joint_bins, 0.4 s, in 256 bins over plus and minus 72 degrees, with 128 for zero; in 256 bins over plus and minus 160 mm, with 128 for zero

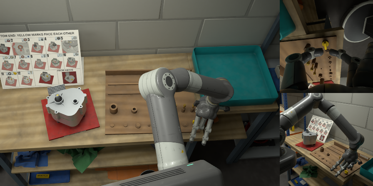R joints -9 60 -57 109 51 73 93, 499 -251 64, 5 16 -98, -95 32 0, 16, tips 0 -21 158, 30 125 157, 0 18 160, -30 125 157. Torso joints 865. Base. Camera -160 240 1441, 52 -15 -84, -21 -98 4

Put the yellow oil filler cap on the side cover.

130 129 131 125 125 127 119 26 128 128 128 128 128 128 128 128 128 128 128 128 128 128 128 128
